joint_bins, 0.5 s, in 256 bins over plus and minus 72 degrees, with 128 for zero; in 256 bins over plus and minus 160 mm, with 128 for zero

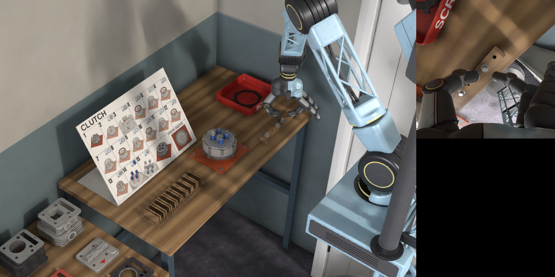R joints -5 35 -38 119 35 38 84, 563 -249 49, 0 0 -100, -78 -63 0, 25, tips 0 -25 158, 30 125 157, 0 23 160, -30 125 157. Torso joints 487. Base. Camera -359 1367 1486, 48 -60 -65, -78 -63 1

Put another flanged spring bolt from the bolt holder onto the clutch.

130 130 130 128 130 126 126 39 128 128 128 128 128 128 128 128 128 128 128 128 128 128 128 128
